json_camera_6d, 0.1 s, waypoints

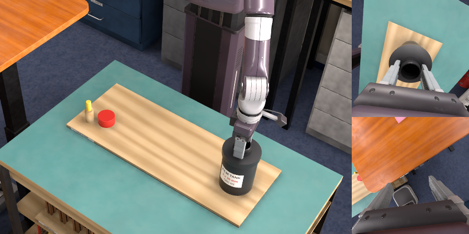R -427 -585 2026, -31 84 44, -55 -54 64, 94. L 190 84 1665, -5 71 70, -42 62 -66, 53. Base. Camera 2212, 5 -71 -70
{"right": {"position": [-0.427, -0.585, 2.026], "rotation": [-0.776, 0.039, -0.629, -0.547, -0.540, 0.640], "gripper": 0.094}, "left": {"position": [0.190, 0.084, 1.665], "rotation": [0.904, 0.334, -0.267, -0.424, 0.621, -0.659], "gripper": 0.053}, "base": [0.000, 0.000, 0.000]}

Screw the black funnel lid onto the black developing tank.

{"right": {"position": [-0.426, -0.585, 2.025], "rotation": [-0.776, 0.039, -0.630, -0.547, -0.540, 0.640], "gripper": 0.094}, "left": {"position": [0.190, 0.087, 1.669], "rotation": [0.395, 0.657, -0.642, -0.917, 0.243, -0.315], "gripper": 0.044}, "base": [0.000, 0.000, 0.001]}
